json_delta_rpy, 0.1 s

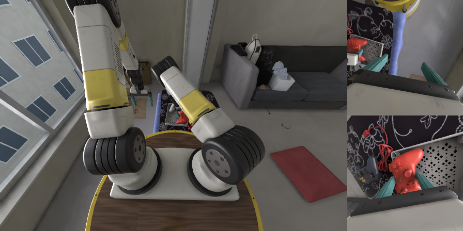R 633 -74 71, -2 -36 -93, 6 93 -36, 68. L 566 234 260, 0 0 -100, 0 100 0, 110. Camera -56 3 840, 67 1 -75, 2 -100 0

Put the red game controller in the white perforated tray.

{"right": {"position": {"x": 0.2, "y": -0.4, "z": -0.9}, "grip": 0.73}}
